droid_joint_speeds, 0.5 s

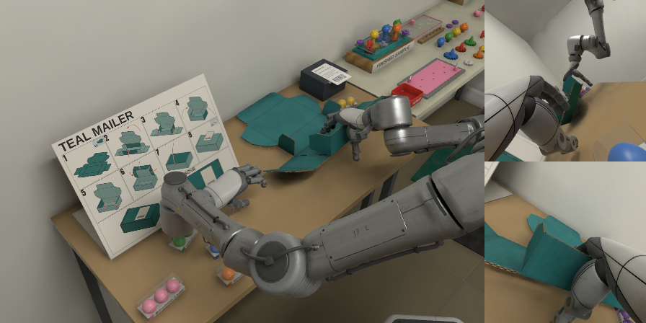R joints 24 19 -58 108 -12 -90 74, 562 -54 58, 13 -2 -99, 98 -15 13, 104, tips 9 -11 132, 25 114 134, 7 113 135, -11 114 131. L joints 30 40 -21 59 129 -86 -102, 592 252 46, 4 -70 -71, 4 71 -70, 49, tips 13 -18 134, 24 -83 136, 6 -83 136, -11 -84 131. Torso joints 804. Base. Camera -4 819 916, 55 -49 -68, -66 -75 0

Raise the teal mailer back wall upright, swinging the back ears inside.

[0.01, 0.01, 0.01, 0.05, 0.01, -0.05, -0.02, 0.00, 0.000, 0.000, 0.000, 0.000, 0.000, 0.000, 0.000, 0.000, 0.000, 0.000, 0.000, 0.000, -0.05, 0.11, -0.07, 0.27, 0.04, 0.19, 0.16, 0.49, 0.000, 0.006, 0.000, 0.000, -0.008, 0.001, 0.000, -0.006, 0.000, 0.000, -0.006, 0.000, -0.002, 0.000, 0.000, 0.000]
